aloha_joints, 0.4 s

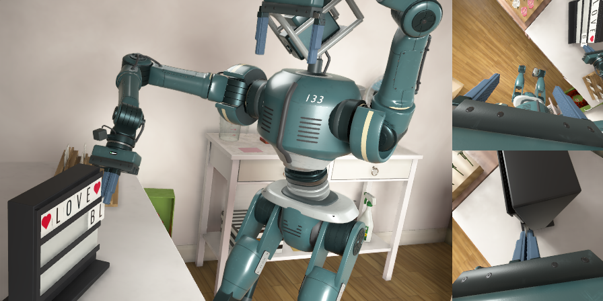R joints 103 56 -115 107 -103 48 -148, 540 -230 162, 47 21 -86, 41 -91 0, 2. L joints 160 13 -133 68 -24 106 -143, 399 121 556, 0 0 -100, 0 -100 0, 110. Torso joints 386. Base. Camera 1288 646 637, -78 -56 -28, -61 79 11
[2.793, 0.226, -2.317, 1.182, -0.423, 1.849, -2.497, 1.00, 1.805, 0.982, -2.001, 1.860, -1.802, 0.832, -2.575, 0.02, 0.386, 0.000, 0.000, 0.000]

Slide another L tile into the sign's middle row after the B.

[2.794, 0.229, -2.318, 1.192, -0.423, 1.843, -2.495, 1.00, 1.814, 0.947, -2.014, 1.832, -1.788, 0.830, -2.574, 0.00, 0.388, 0.000, 0.000, 0.000]
